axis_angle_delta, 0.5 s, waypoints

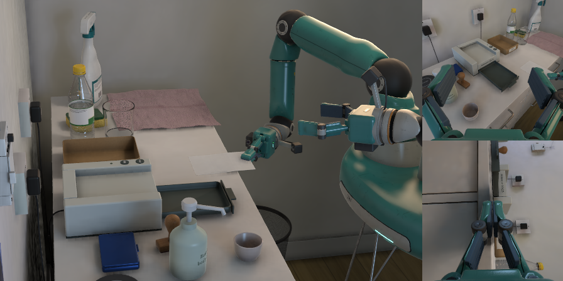R 355 -340 5, 76 65 0, 0 -1 100, 0. L 428 62 297, 60 -79 -15, -80 -61 -2, 96. Camera 1052 1075 804, -35 -83 -43, -93 37 4

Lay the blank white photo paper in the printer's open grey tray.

right position: 3.3 3.9 6.6; gripper: 0.0
left position: 0.0 0.0 0.0
